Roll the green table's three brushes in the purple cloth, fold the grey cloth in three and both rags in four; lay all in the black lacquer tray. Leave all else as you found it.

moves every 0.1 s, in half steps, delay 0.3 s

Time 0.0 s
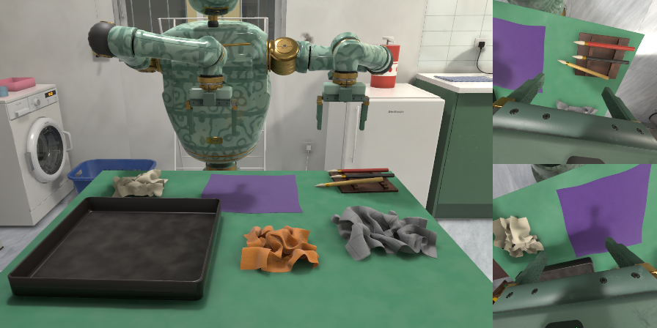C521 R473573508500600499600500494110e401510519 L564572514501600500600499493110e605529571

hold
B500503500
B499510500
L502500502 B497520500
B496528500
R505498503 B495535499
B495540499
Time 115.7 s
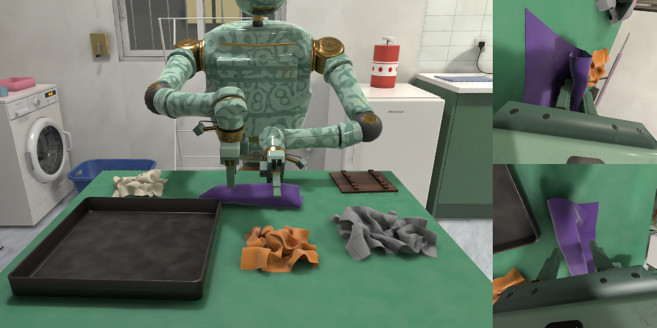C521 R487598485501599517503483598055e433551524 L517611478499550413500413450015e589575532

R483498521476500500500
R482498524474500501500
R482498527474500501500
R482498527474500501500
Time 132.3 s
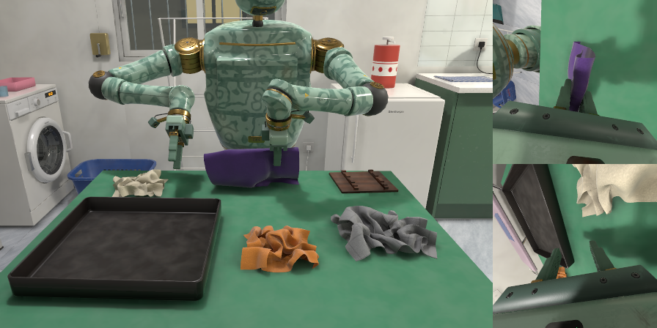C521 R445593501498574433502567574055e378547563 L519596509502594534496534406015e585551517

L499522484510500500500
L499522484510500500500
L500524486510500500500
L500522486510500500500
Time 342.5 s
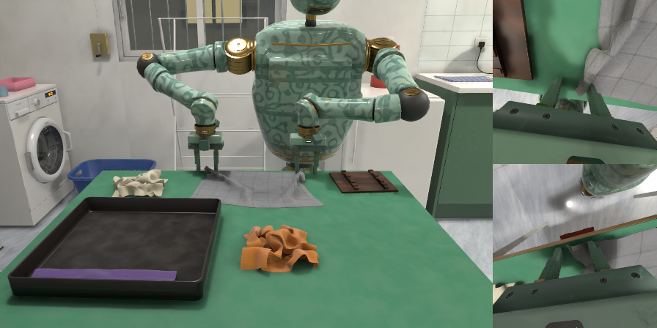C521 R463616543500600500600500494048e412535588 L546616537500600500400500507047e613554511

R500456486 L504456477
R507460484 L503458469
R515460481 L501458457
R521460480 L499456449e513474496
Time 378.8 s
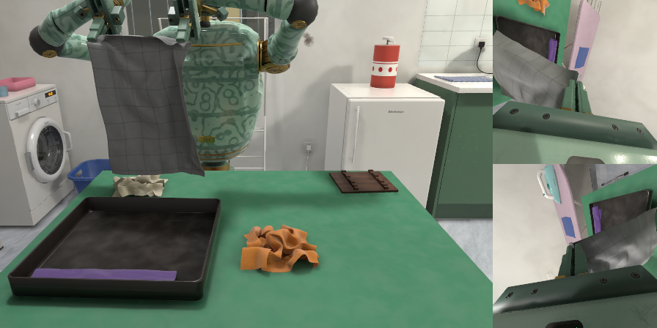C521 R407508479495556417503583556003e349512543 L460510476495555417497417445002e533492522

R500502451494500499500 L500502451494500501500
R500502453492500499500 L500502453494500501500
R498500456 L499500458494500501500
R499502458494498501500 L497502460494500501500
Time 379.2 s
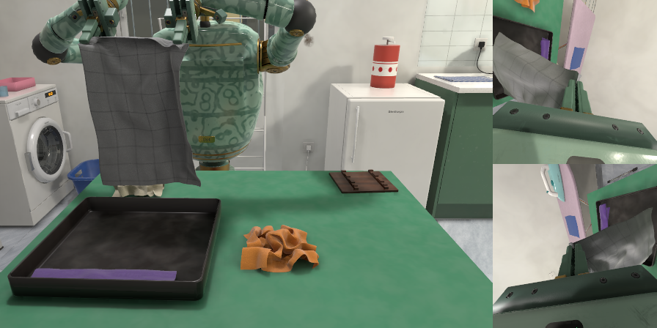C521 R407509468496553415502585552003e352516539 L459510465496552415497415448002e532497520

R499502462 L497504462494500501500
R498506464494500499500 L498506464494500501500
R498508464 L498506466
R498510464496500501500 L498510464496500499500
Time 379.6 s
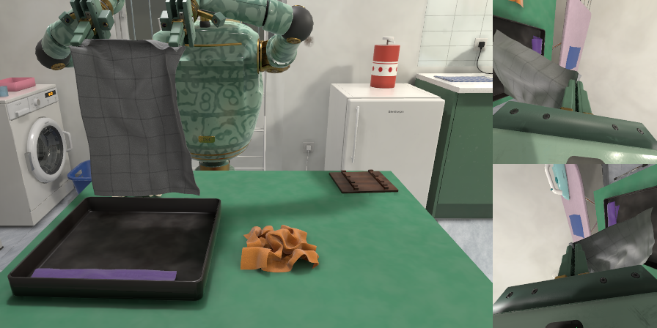C521 R407509457496549413502587549003e355520536 L459511455496549413498413451002e530501518

R498514464496500501500 L498512464494500499500
R498516464494500499500 L498514464
R498514466 L498516466496500501500
R498516468496500501500 L498516466494500501500
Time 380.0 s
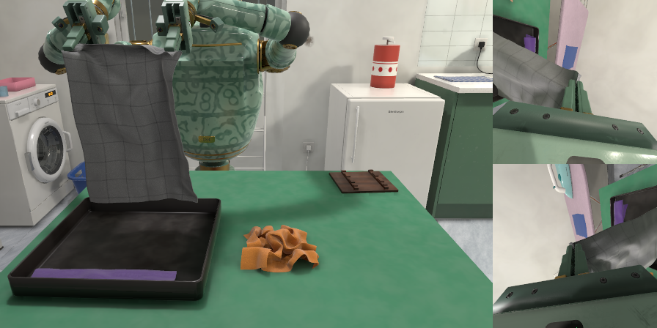C521 R406511449496547412502588547003e358523534 L459513446496547412498412453002e527505516

R498516468496500501500 L498516468
R498516468496500499500 L498516468496502501500
R497516472496500499500 L497516472
R497516474496500501500 L497516474496500501500
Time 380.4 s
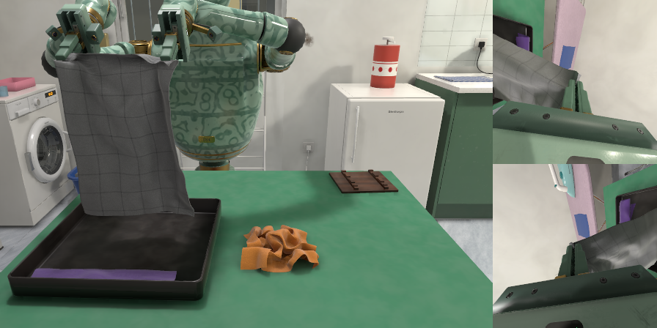C521 R406515440496544410502590544003e361526532 L458517438497544410498410456002e524508515

R498514478 L498512478
R499512480498500500500 L499512480
R499508484 L499510484498500500500
R500506488498500500500 L500506488
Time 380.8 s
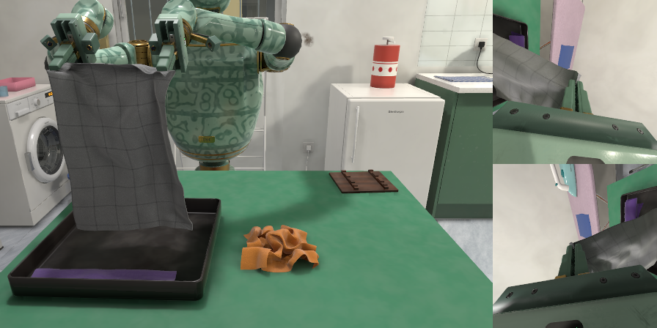C521 R405519433496542409502591542003e363528531 L458521431496542409498409458002e522512514

L501502494498500500500
R500500500
hold
hold
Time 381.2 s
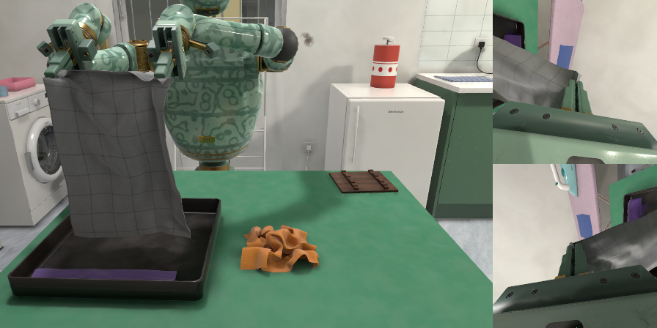C521 R405521429496541409502591541003e365529530 L457523427496541409498409459002e520513514

hold
hold
hold
R500496502
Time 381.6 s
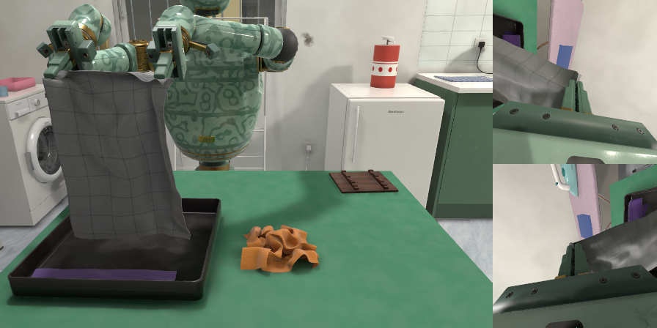C521 R405522429496541409502591541003e365529530 L457524427496541409498409459002e520514514

hold
hold
hold
hold
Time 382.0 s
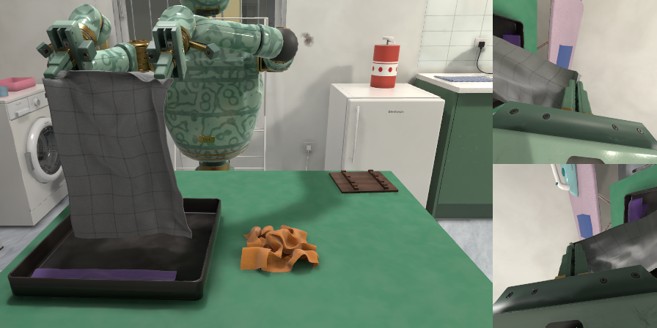C521 R405522429496541409502591541003e365529530 L457523427496541409498409459002e520514514

hold
hold
hold
hold
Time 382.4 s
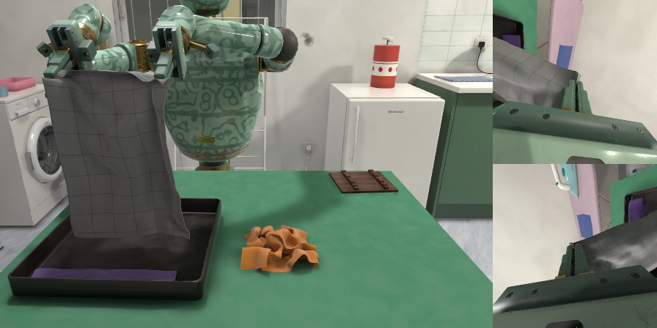C521 R405521429496541409502591541003e365529530 L457523427496541409498409459002e520514514

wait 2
R497504507 L497504507
R496512511 L496510511502500500500
R494516511502500500500 L494514511
R492518514504500499500 L492516514504500499500
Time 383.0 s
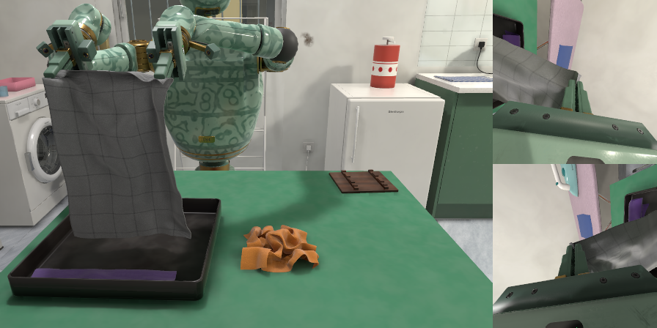C521 R405522429496541409502591541003e365529530 L457524427496541409498409459002e520514514

R493520516504500499500 L493520516504500499500
R493520516504500499500 L495520515504500501500
R495518515504500499500 L497518515504500501500
R497518517504500499500 L499516516504500499500
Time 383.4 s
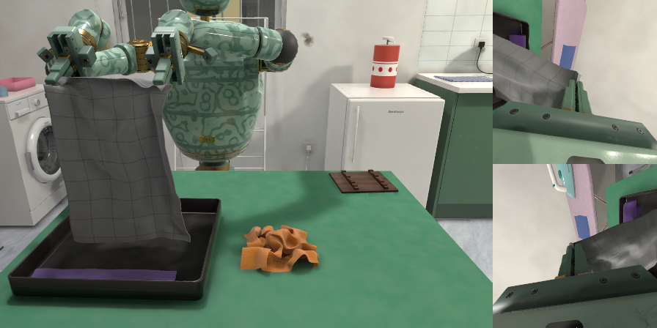C521 R403526432496543410502590543003e362531531 L456527429496543410498410457002e520515514

R500516520506500501500 L499516518504500499500
R501514520506500501500 L500514520506500499500
R502514522506500499500 L502512522506500499500
R502514524506500499500 L502512524506500501500
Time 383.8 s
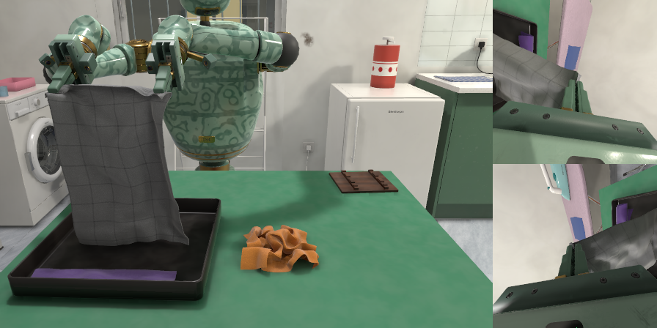C521 R402530435496545411502589545003e360533533 L455531433496545411498411455002e521517514

R502510524506500501500 L503512526506500501500
R503510526506500501500 L503512526506500499500e508494501
R501512528508500499500 L503512526508500499500
R501512526508500499500 L501512526508500499500
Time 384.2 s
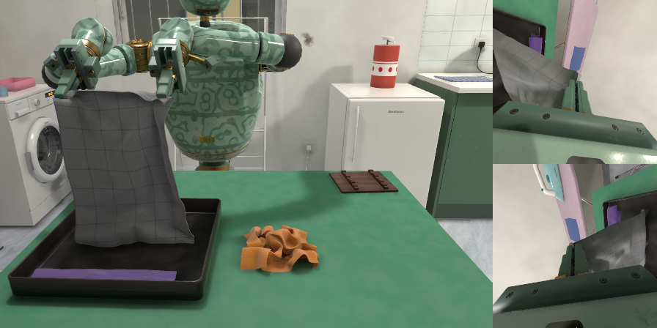C521 R403533440496549413502587549003e358534535 L455535437496549413498413451002e523517513

R503512526506500499500 L501512526508500501500
R503514526506500501500 L503514526506498501500
R502516524508500501500 L503516526506500499500
R503518526508500501500 L503518526508500499500
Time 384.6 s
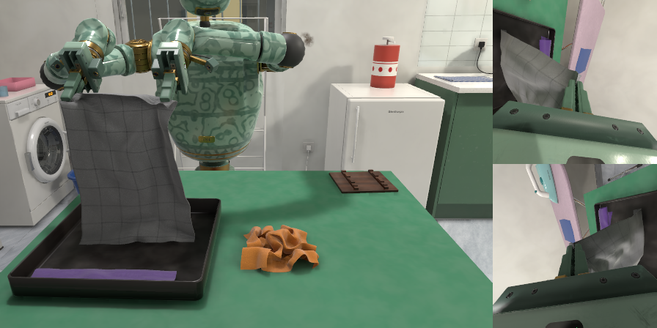C521 R403536445496554416503584554003e355535536 L456538443496554416497416446002e525517514

R501522528508500499500 L503522526510500500500
R501524528510500498500 L501524528508500501500
R501524528510500500500 L501524528508500499500
R503524528508500501500 L503526528510500498500
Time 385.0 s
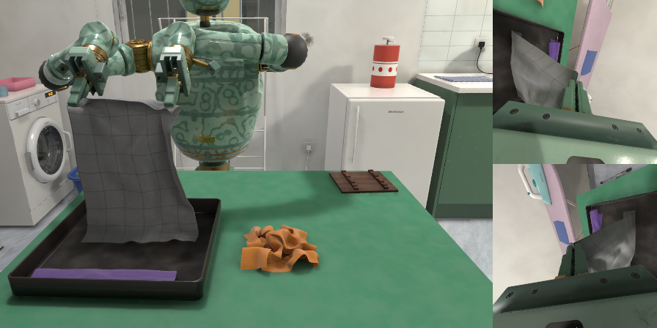C521 R404540451496558419502581558003e353535538 L456542448496558419497419442002e526518514

R503526528508500501500 L503526528510500500500
R503526528510500500500 L503526528508498501500
R501524526508500499500 L503526526508500499500
R502524524508500499500 L500524524508500499500
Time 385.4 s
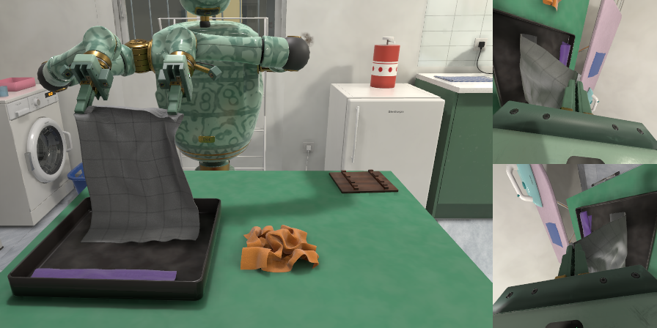C521 R404546457497563423503577563003e351537539 L456548455496564423497423436002e528519514

R502522522508500499500 L500522522508500501500
R501518520506500501500 L501518520506500501500
R501514518504500501500 L503514516506500499500
R500512514504500499500 L502510512
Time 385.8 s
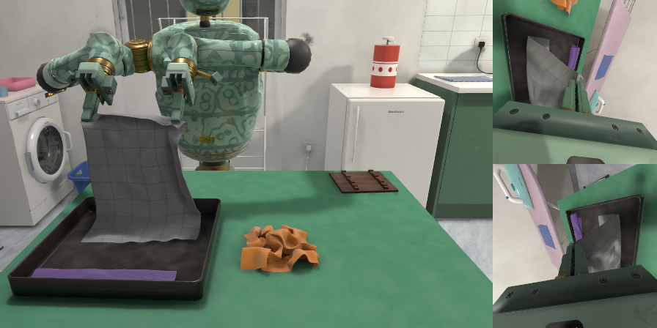C521 R404552462497568427503573568003e350538541 L457553460497568427497427432002e529521513

L499506508502500500500
R500500502502500500500
hold
hold
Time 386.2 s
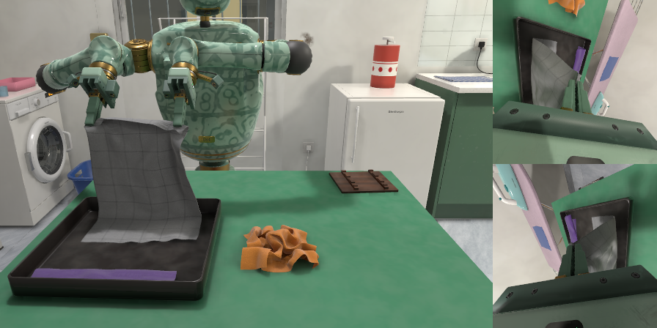C521 R404555466497570429503571570003e348539542 L457556463497570429497429430002e530521513

hold
hold
hold
hold
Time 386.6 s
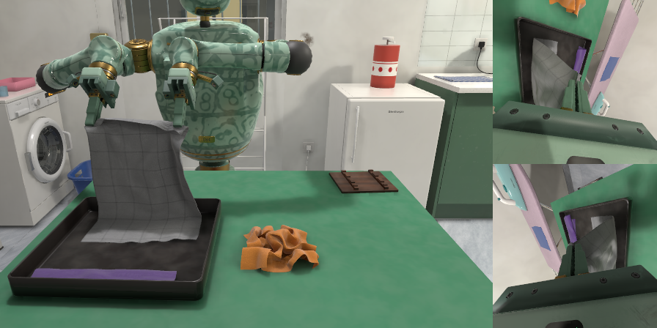C521 R404555466497571429503571571003e348539542 L457557463497571429497429429002e530522513

hold
hold
R503504504 L503504504
R505510503502500500500 L505512507502498500500
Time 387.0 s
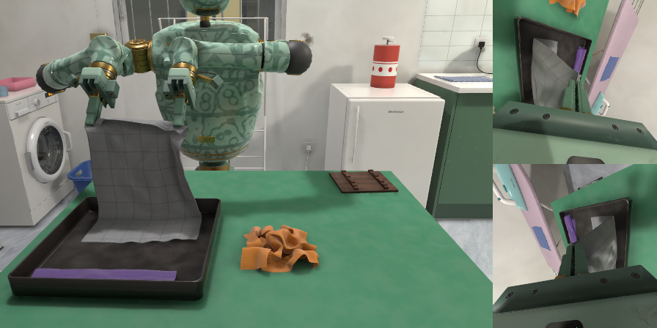C521 R404555465497571429503571571003e348539542 L457557463497571429497429429002e530522513

R505512503502498500500 L506516509
R505514503502498500500 L506520509504498499500
R503514506504498499500 L505522507504498499500
R503516504504498501500 L503522504504498501500
R502518498504500501500 L502520498504500501500
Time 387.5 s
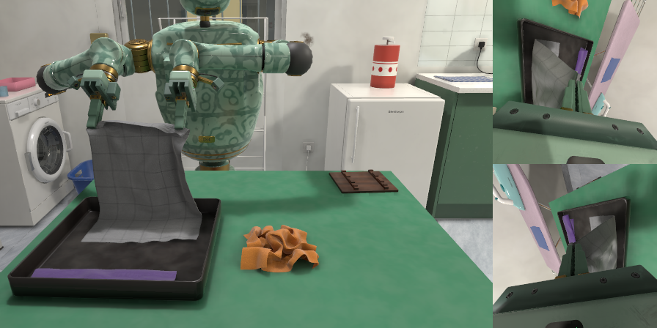C521 R405557466498571430503570571003e349539542 L458559464498571430497430429002e530522513

R501520492504500499500 L501520492504500499500
R499522484504500499500 L499522484504500499500
R499522480504500499500 L499522480504500501500
R498522478504500499500 L498520478504500501500
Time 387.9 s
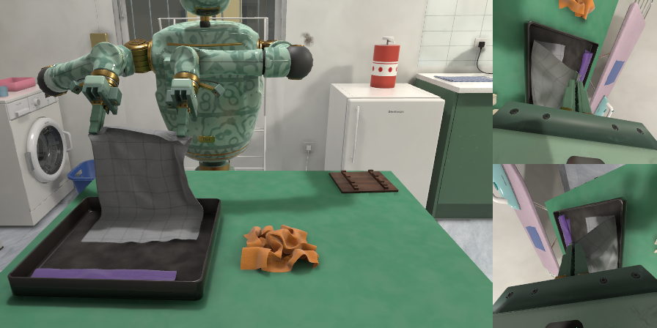C521 R406561466498573432502568573003e349541542 L458564465498573432498432427002e530525513

R498522478504500501500 L498520478504500499500
R498522478504500501500 L498522478504500499500
R500522478504500499500 L498522476504500501500
R500522476506500499500 L500524476504500501500
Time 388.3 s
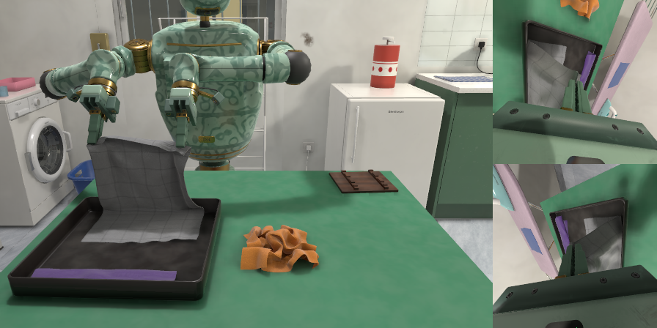C521 R405566461498576435502565576003e351543541 L458569460498576435498435424002e529528513

R498524476506500499500 L500524476506500499500
R499524474504500499500 L497524474506502499500
R497526474504500501500 L497526474504500501500
R499526474504500501500 L499526474504500501500
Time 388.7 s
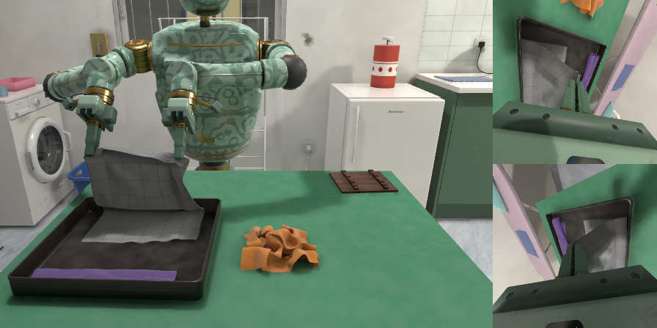C521 R405571456498578438502562578003e355545539 L458574455498578438498438422002e526532513

R497524474504500499500 L499524474504500499500
R498524476506500499500 L497524474504500499500
R498524476 L498522476504500501500
R500522476504500499500 L500520478504500501500
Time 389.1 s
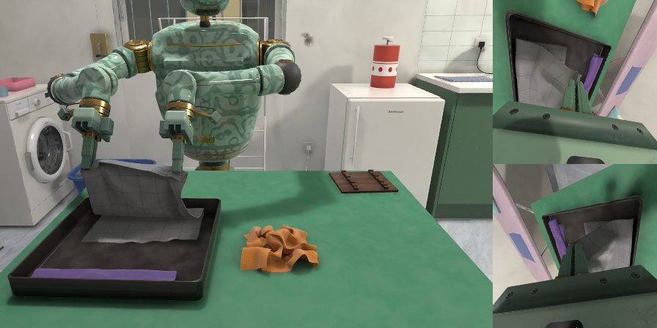C521 R405577450498581441502559581003e359546536 L457580449499581441498441419002e522535513

R500518480504500499500 L499520480504500501500
R499516482502500500500 L499518480504500499500
R497514484502500500500 L499514484
R498512486502500502500 L500512488502500500500
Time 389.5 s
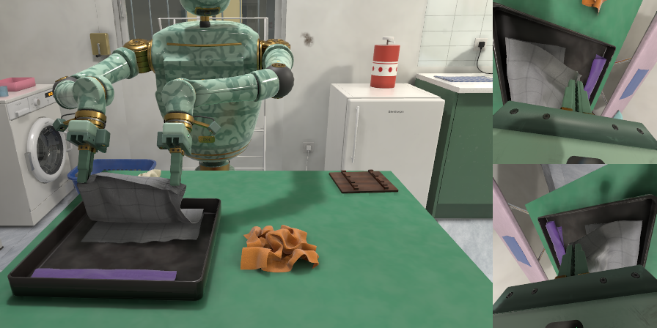C521 R404583444499583445502555583003e364548533 L457586443499583445498444417002e517537514

R500508490502500502500 L500508490
L501504494
R500500500
hold
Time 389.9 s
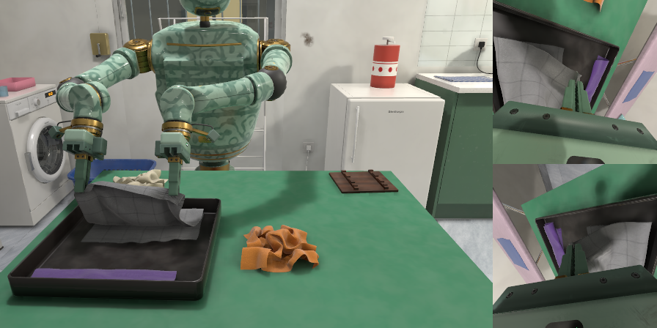C521 R404587440499585447502553585003e368548531 L457589439499585447498447415002e513539514

hold
hold
R499500496 L499500496
R498502490502500500500 L498502490502500500500
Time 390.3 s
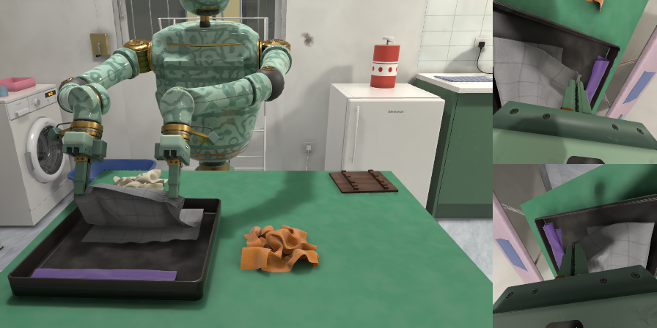C521 R404587439498585447502553585003e369548531 L457590438499585447498447415002e512539514

R499502484 L498502486
R499502482502500500500 L499502482502500502500
R499502482502500500500 L499502482502500502500
R499502482502500500500 L499504484502500500500
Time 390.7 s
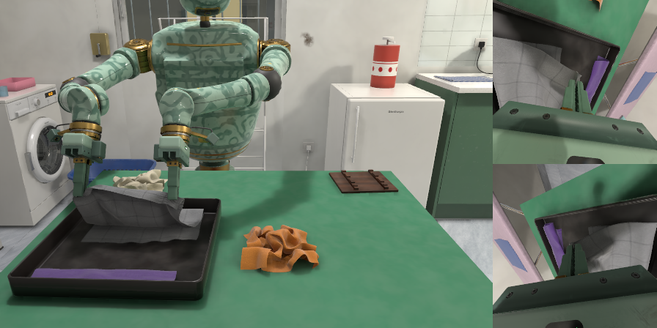C521 R404588437499585448502552585003e370548530 L456591436499585448498448415002e510539515

R500502486 L500502486502500500500
R500502490 L500500490
R501500496500500500500
L500498498
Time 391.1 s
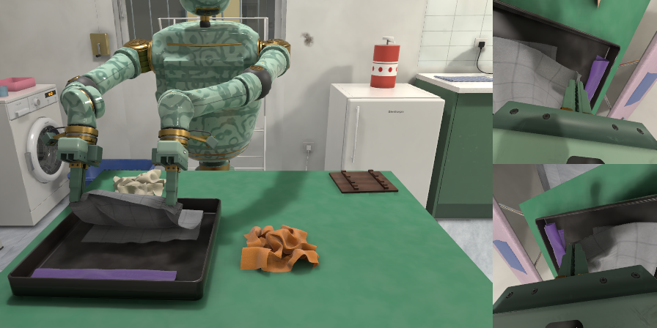C521 R403589433499586450502550586003e375547528 L456592432499586450498450414002e503539516

L500498500
hold
hold
hold
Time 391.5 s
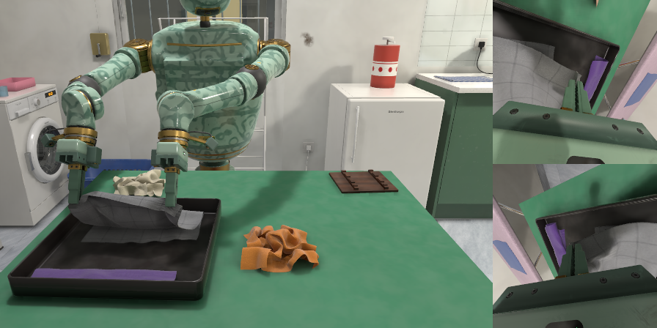C521 R404589432499586450502550586003e377546527 L456592431498587450498450413002e499538517

hold
R499500496496500501500 L499500496496500499500
R498500490492500499500 L498500490492500499500
R499502484488500500500 L500502486488500500500
R499502482486500500500 L499502484484500501500
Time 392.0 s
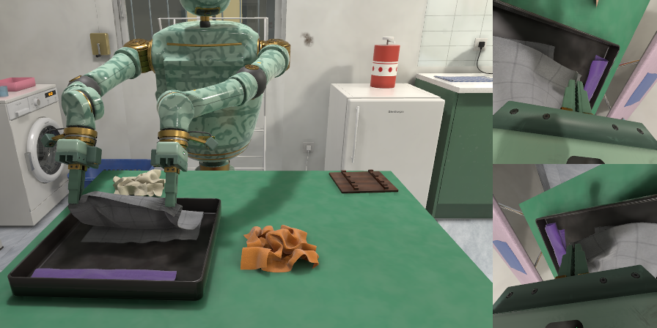C521 R403589432499586450502550586003e377546527 L456592431498586450498450414002e499538517

R499502484486500500500 L499502482484500501500
R500502486486500500500 L499502484486500500500
R500504490488500500500 L498500488490500500500
R501504492492500499500 L501502492492500501500
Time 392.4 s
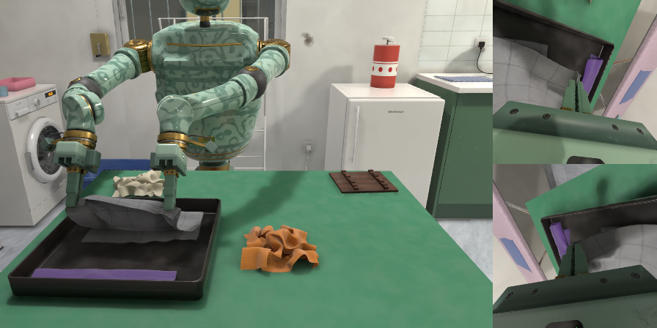C521 R403590429499582443502557582003e377548528 L456592428499582443498442418002e500540517

R500506498 L500504498
R500508502 L501508504
R501508506 L501510506502500500500
R502510510 L501512508
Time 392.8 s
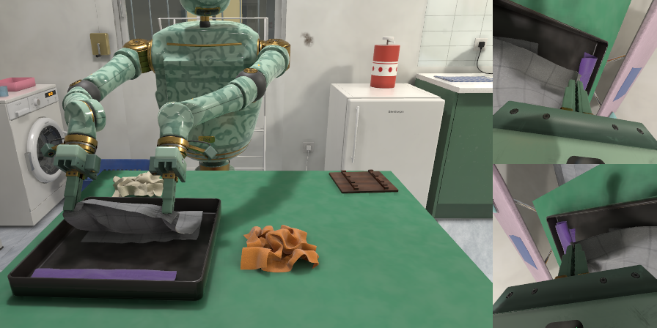C521 R403591426499577436502564577003e376549528 L456593425498577436498436423002e500541517

R500514512502500500500 L500512512502500500500
R500514512504500499500 L500514512502500500500
R500512512504500499500 L502514512504500499500
R500512512504500501500 L502512514504500499500
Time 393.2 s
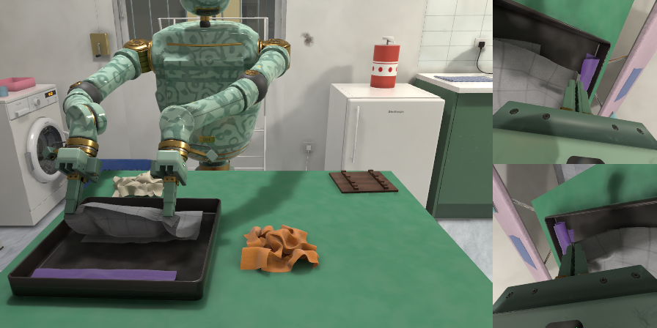C521 R403593427498577436502564577003e376551529 L456596426498577436498436423002e500542517

R500512514504500501500 L501510516504500499500
R503512518506500499500 L501512516506500501500
R501512520506500499500 L503512518508500501500
R502510522508500501500 L502512522508500499500e512498498
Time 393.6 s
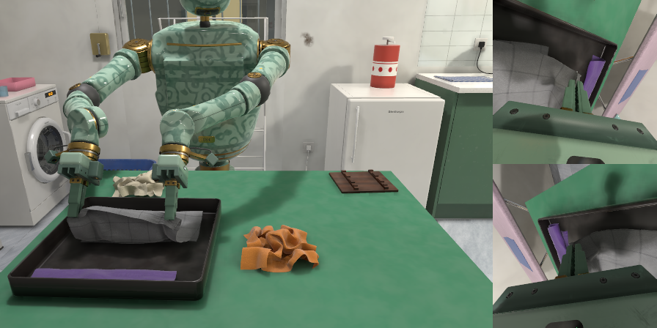C521 R403596429498579438502562579003e375552530 L456599428499579438498438421002e502544517

R502510524510500500500 L502510524508500501500
R500510522510500500500 L502510524510500500500
R502510522508500501500 L502510522510500500500
R502508522508500501500 L500510522508500499500
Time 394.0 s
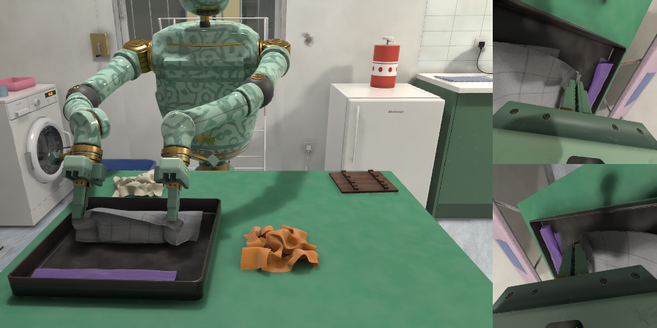C521 R404599433499582442502558582003e373554531 L456602432499582442498442418002e505544517

R500508524508500499500e489496504 L500508524508500499500
R502508524508500499500 L502506524508500501500
R502506524508500501500 L502506524508500501500
R502506524510500500500 L502508524508500501500
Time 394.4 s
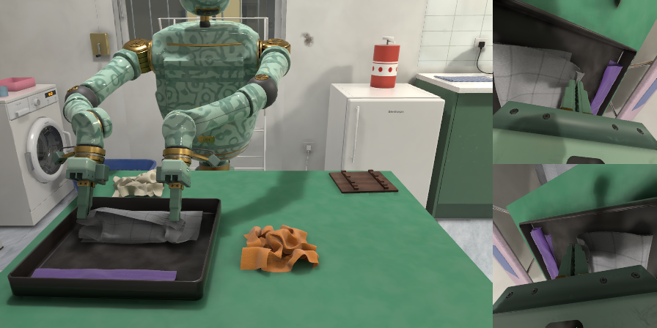C521 R404602438498585448502552585003e372554532 L456604437499585448498448415002e507545516

R500506524508500501500 L502506524508500501500
R502506522508500499500 L502506522508500499500
R501504518506500499500 L501504518508500499500
R500502514504500501500 L500504514
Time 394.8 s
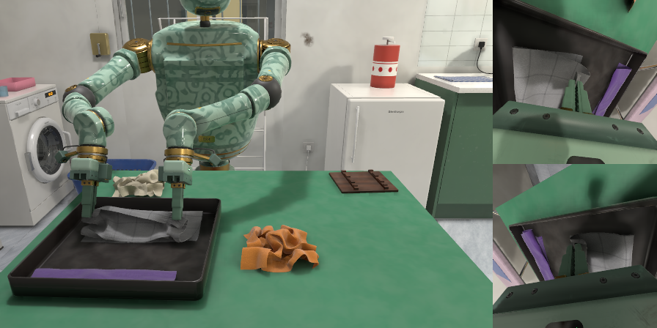C521 R404604443499588453502547588003e370554533 L457606442499588453498453412002e510546516

R501502508 L501502508502500500500
R501500504502500500500
hold
hold
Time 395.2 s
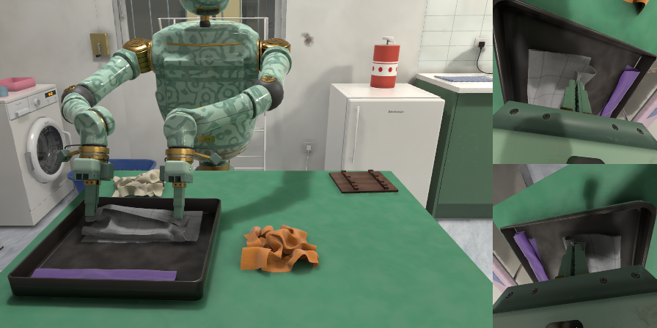C521 R404605447499590457502543590003e369554533 L457607446499590457498457410002e512546516

hold
hold
R501500504 L503500504
R501504508 L503502508502500500500
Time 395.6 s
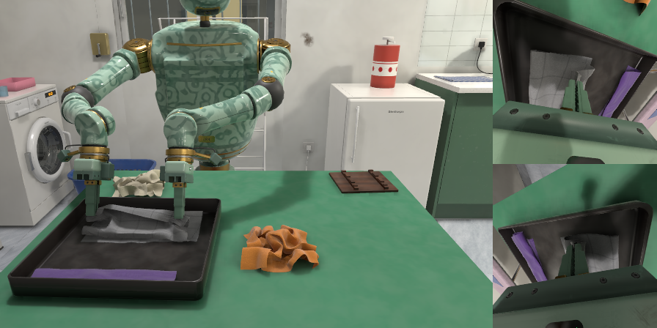C521 R404605447499591458502542591003e369554533 L457607446499591458498458409002e512546516

R500506512502500500500 L506504511
R501506516504500499500 L508504513502500500500
R501504516 L511504514504500501500
R501506516502500500500 L509504515
R501506516504500499500 L509506515504500499500
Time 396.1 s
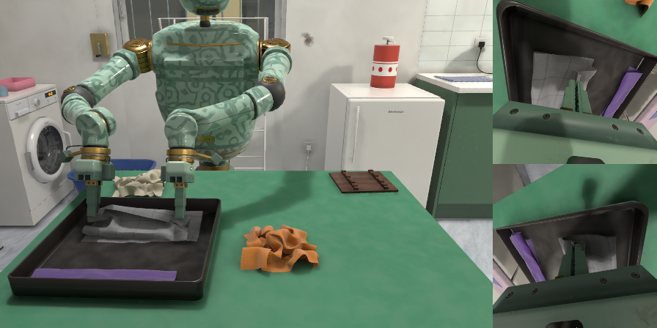C521 R405606449499591458502542591003e368555534 L458608447499591458498458409002e513547516

R501506516 L509506515
R501506516502500502500 L508504513502500500500
R500506514502500502500 L508502513502500500500
R500506512 L508502509
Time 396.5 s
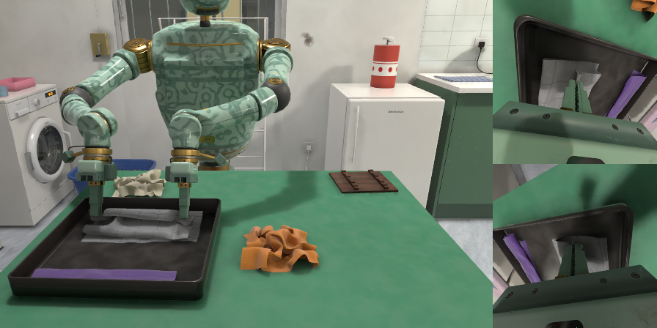C521 R405607452499592461502539592003e366556535 L460609450499592461498461408002e517548516

R500504510502500500500 L505502507502500500500
hold
L502500502
hold
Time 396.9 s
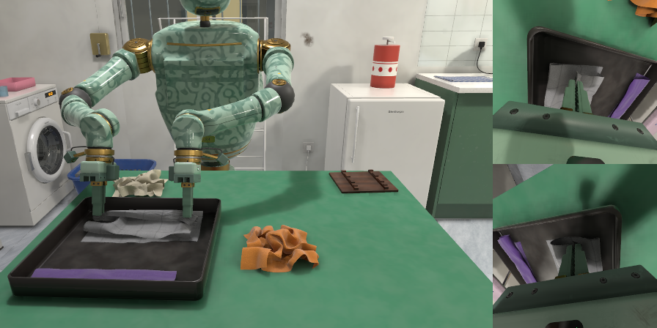C521 R405609455499592462502538592003e365557536 L461610453499592462497462408002e519548516

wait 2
R498498502504500499500 L500500502504500499500
R499500504508500501500 L501500504508500501500
R499500504510500500500 L503500506512500500500
R499502504512500500500 L503500506512500500500
